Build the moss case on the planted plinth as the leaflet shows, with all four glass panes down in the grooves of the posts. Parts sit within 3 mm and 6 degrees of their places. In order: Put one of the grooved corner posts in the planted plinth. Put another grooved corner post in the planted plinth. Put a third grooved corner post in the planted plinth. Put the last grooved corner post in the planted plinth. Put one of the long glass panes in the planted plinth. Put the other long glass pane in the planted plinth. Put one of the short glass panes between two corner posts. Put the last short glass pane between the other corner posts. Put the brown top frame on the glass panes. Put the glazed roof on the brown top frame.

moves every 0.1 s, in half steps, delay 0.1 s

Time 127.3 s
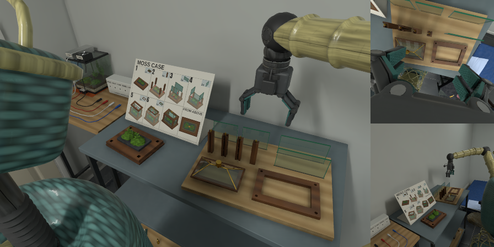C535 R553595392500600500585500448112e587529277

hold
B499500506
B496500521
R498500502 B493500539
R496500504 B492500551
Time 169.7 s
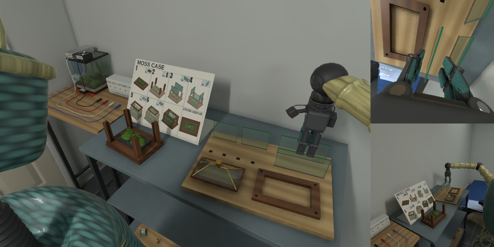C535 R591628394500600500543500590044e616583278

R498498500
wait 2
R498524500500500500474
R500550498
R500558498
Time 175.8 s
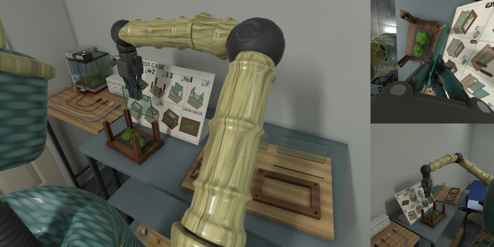C535 R445607456499600500561501579004e533539374

R500524500
R500526498
R500534498
R500546500e505518512
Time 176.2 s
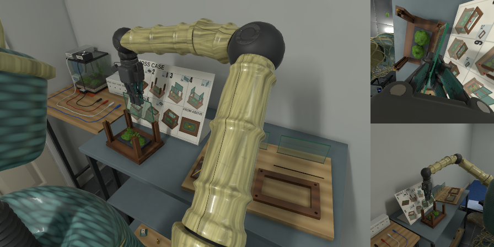C535 R445614456499600500561500579004e534542376

R500556500e505524516
R500560500e503522514
R500556500e503522514
R500550498e503520512
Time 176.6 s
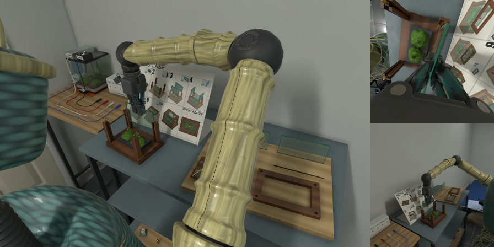C535 R445626456499600500561501579004e535546378

R500544498e501516510
R498532500e499512508
R498520500e500508506
R500510500
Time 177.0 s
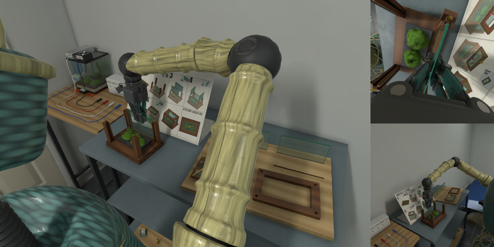C535 R445635456499600500561501579004e535550381

hold
hold
R500502498500500500520
hold
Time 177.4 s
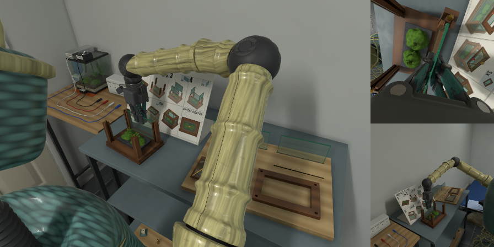C535 R445636456499600500561500579004e535550381

hold
hold
R500482500
R500454500
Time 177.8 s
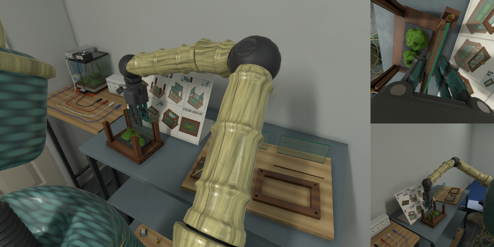C535 R445636456499600500561501579026e535550381

R516434495e511476479
R545430487500498500500e536476466
R578444479e563480454
R602468471500496500500e582492447
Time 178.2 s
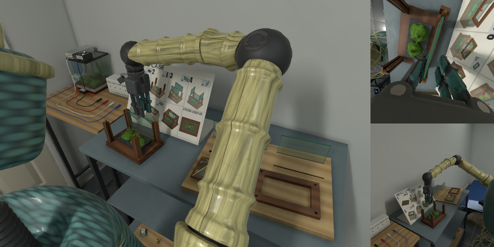C535 R452622454499600500560500580026e539545376

R614488467500494498500e590502444
R620500468498494498500e592508442
R620504468498496500518e590510440
R621504466498496500500e588514436
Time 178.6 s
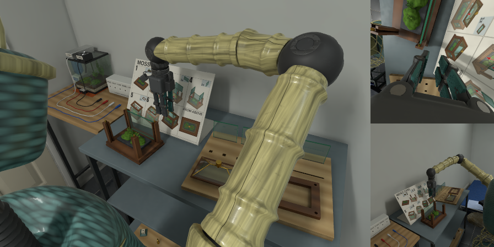C535 R476620447499600500557500582026e558545364

R621504466498496498500e585518431
R621504466500496498500e581520429
R620502468500494498500e577522429
R621502466498494500500e571524428
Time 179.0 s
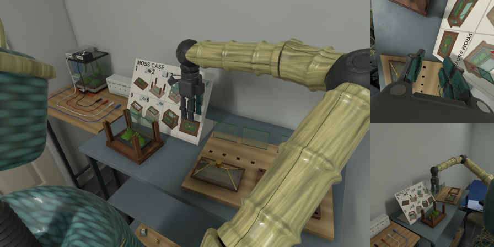C535 R503621439499600501555500584044e576549349

R620504468498496500500e567528428
R618504468500496498500e561528428
R619504466500496498500e557528428
R618504468498494498500e553530427
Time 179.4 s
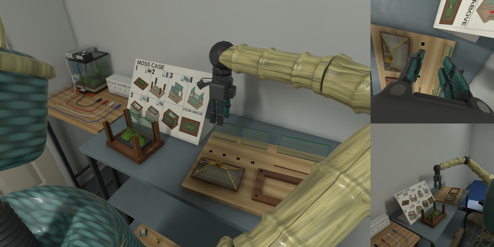C535 R525622433499600501552500585044e591555332

R618502468e549532429
R620502468500496498500e545534429
R620502468500496498500e541534431
R620502468500494498500e536536434
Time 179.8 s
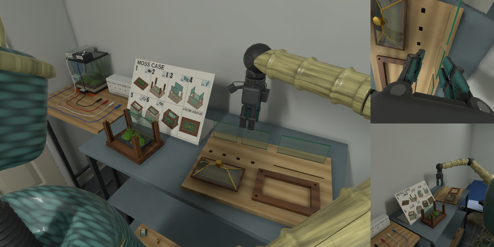C535 R554623424499600501549500587044e602562316

R618504468498494498500e532536438
R618504468498496498500e528534440
R618506470500496498500e524532443
R612510471500496498500e521534449
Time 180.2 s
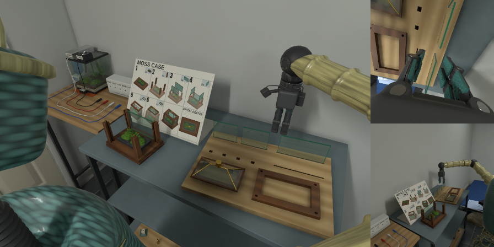C535 R580623417499600500545500589044e610570302

R594514474500496498500
R565520482
R537516490
R514508497
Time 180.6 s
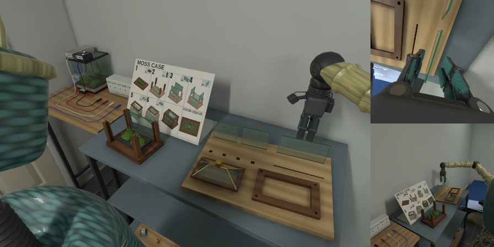C535 R598627411499600501543500590044e613576292

hold
hold
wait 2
R498498502
R494498504
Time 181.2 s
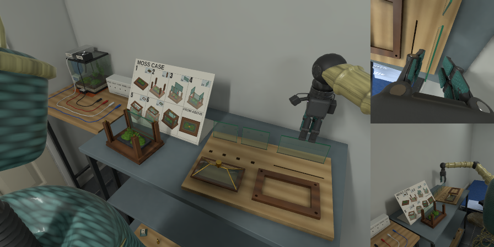C535 R599628411500600500543500590044e614577292

R494498504
hold
hold
R498524498500500500474
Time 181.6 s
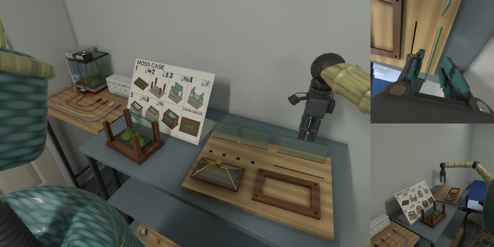C535 R599628412500600500543500590044e613576292

R498550498
R498560500
R500550500
R500526498e504514500
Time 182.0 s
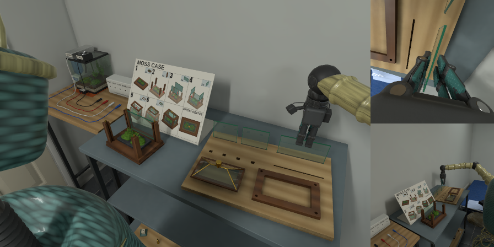C535 R599638411500600500543500590018e614579292

R498508498e502508500
Re502506498
R498498502500500500482
hold
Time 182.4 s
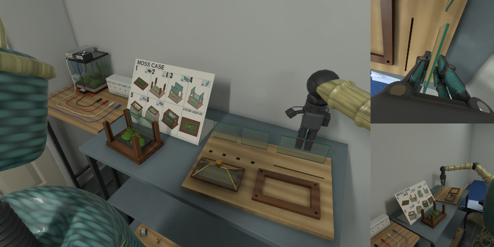C535 R599640411500600500543500590018e615581292

hold
hold
hold
hold
R498474500
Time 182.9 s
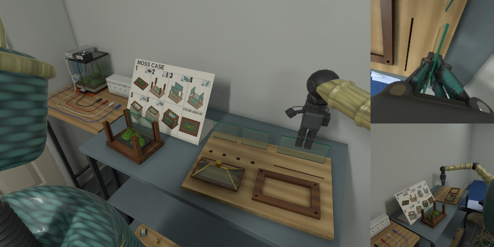C535 R599640411500600500543500590004e615581292

R498446500
R494418500
R486400501e488466507
R468390504e485460515
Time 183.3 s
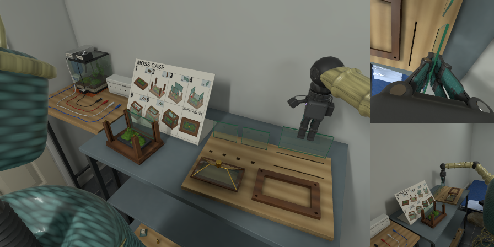C535 R598627411500600501543500590004e614577292

R445392506498502500500e481454521
R417410511
R397432513500504500500
R385460514500504500500e476458536
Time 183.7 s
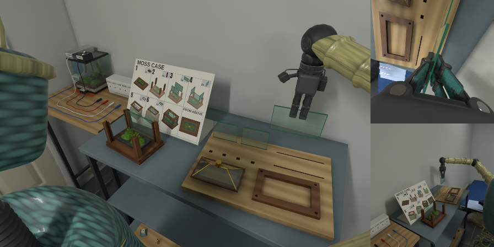C535 R584607413500600500544500590004e610568296

R379478514500504500500e475464542
R375492516500504500500e471464546
R373496516500504502500e469462548
R371496516500504502500e465462552
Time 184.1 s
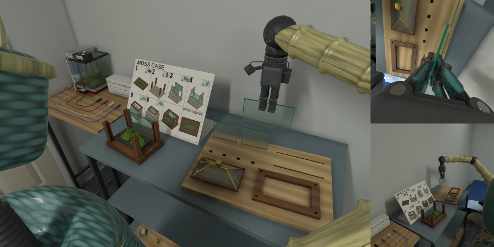C535 R562602416501600500547499588004e604558305

R373496516500506502500e460462556
R373496516e456462557
R373496516500504502500e452460559
R373496516500504500500e448460561
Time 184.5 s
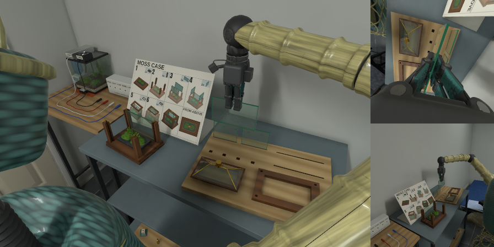C535 R531601421500600500550500587004e595550317

R373496516500504500500e444462562
R375498516500504502500e440464562
R375498516500506502500e436466562
R375496516e430466562
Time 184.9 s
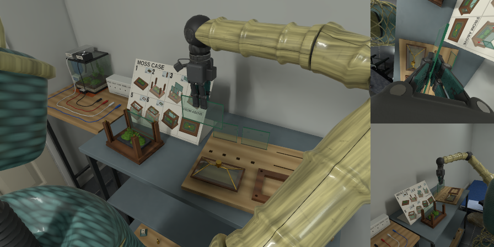C535 R508600424501600500553500585004e583541330

R373496516502504502500e424468561
R373496516502506502500e422470559
R373496516e416472561
R373496516500504502500e412474558
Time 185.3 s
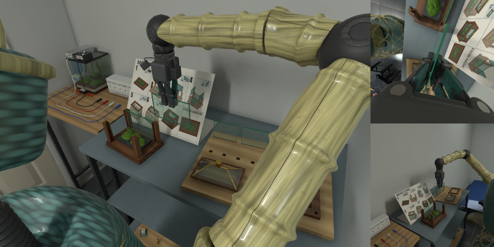C535 R477599428501600500556500583004e566533344

R373498516500504502500e408478556
R375498518500504500500e404482554
R375498516502504500500e402486552
R377502516502504502500e405490546
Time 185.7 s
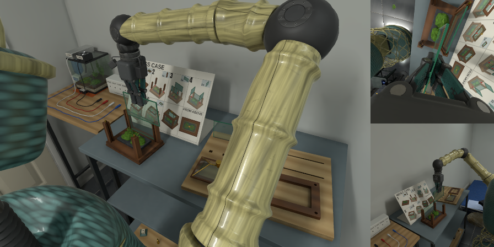C535 R450599431501600499558500581004e546528356

R387508515502504502500e411496540
R419518511500504502500e436502532
R453526507e462506524
R480518503e485506513
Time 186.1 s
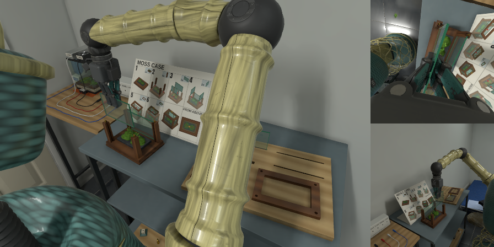C535 R429601434501600499561500580004e527527365

hold
R498498500
hold
hold
R502500500
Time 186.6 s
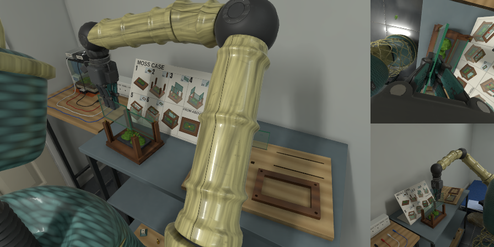C535 R428603434500600500561500579004e525528367

hold
R504500498
hold
hold
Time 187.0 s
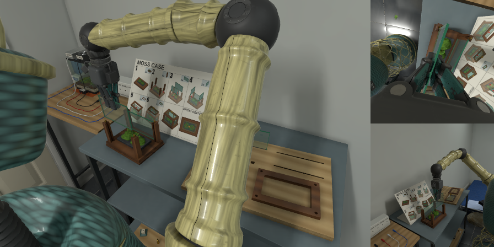C535 R428603434500600500561500579004e526528367

hold
R498508500
R498518500
R500526502
R500530500
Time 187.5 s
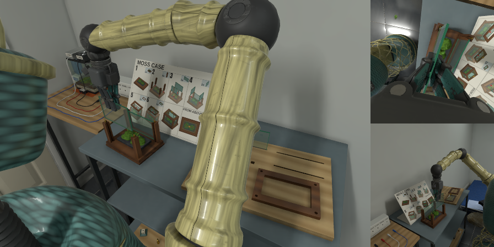C535 R428605434500600500561500580004e526528367

R500528500
R498524500e505512510
R498526500
R500534500
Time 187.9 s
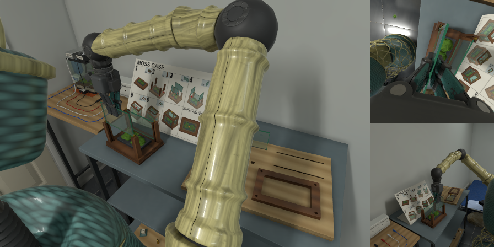C535 R428611435500600500561500580004e526530369

R500546498
R500554498
R500558500e503522518
R500558500
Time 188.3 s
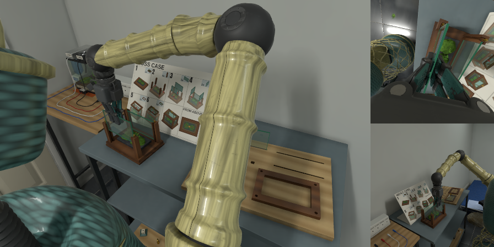C535 R428621434500600500561500579004e526532371

R502552500
R500542498
R498532498
R500522500
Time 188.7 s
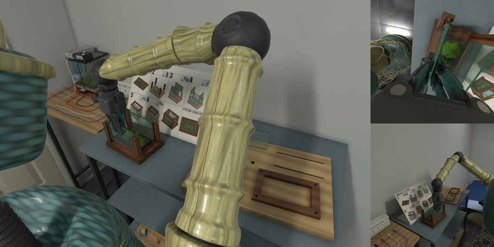C535 R428631435500600500561500579004e525536375

R500510500
Re506508504
hold
hold
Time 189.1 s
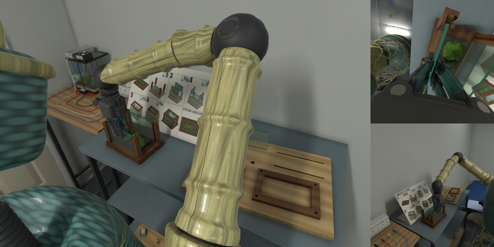C535 R428635434500600500561500580004e525538376

R500500500498502500520
hold
R500500500500500500500
hold
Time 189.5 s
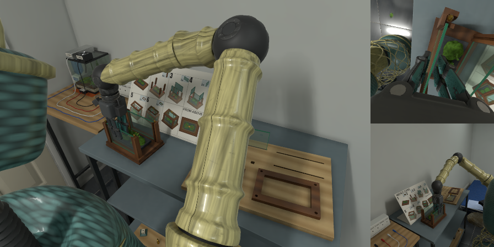C535 R428635434500600499561501579026e526538376

R500496500
R500472500
R504444500
R530428502500498500500
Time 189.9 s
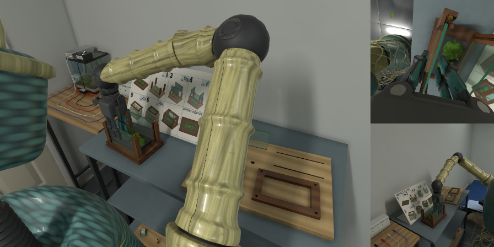C535 R428633435500600499561501579026e526537375

R564434504500496500500e556486466
R596458508500494500500e580502465
R613484511500494500518e589512464
R619498512500494500500e589518464
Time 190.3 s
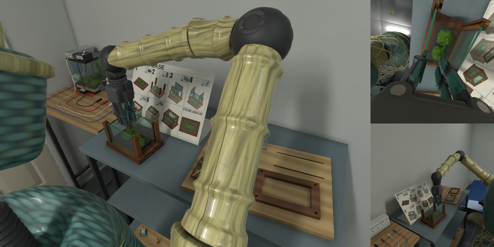C535 R441620435499600500559500581026e536534368

R621502512500492500500e589520462
R624506510500492498500e585522461
R626508510500494498500e581524459
R624506510500494498500e577526457
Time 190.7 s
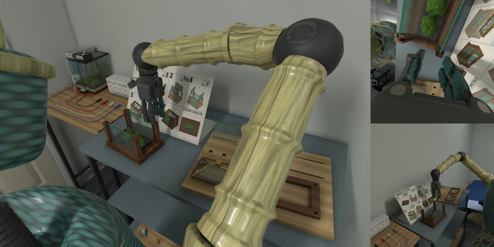C535 R467621437499600500554500584044e556539360

R624506510500492498500e571528457
R621506512500492498500e567528456
R621504512500492498500e563528458
R621506512500494498500e559530458
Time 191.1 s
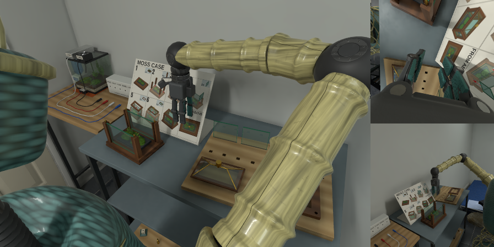C535 R494622439499600500550500587044e572545350

R622508510500494498500e555530460
R616510510500494500500e549530461
R608514511500494500500e542528467
R582520509500494498500e530524478
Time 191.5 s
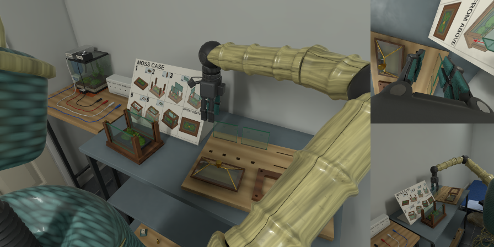C535 R518624441499600500546500589044e585552340

R552520505e519518489
R522512501
R504504500
hold
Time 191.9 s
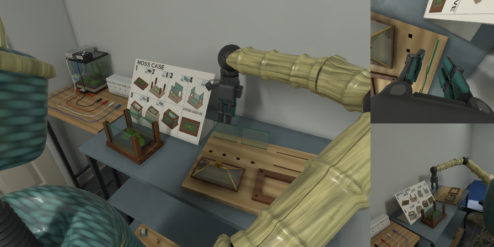C535 R534628442499600500543500590044e590556337

hold
hold
hold
R498498502
R494496502
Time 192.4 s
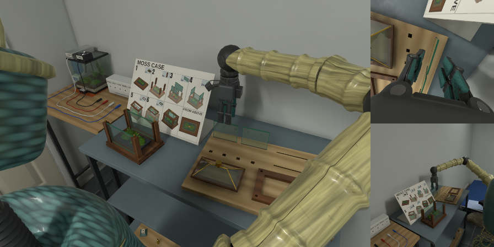C535 R534628442500600500543500590044e590556337

hold
hold
R500500500
hold
R498512500500500500474
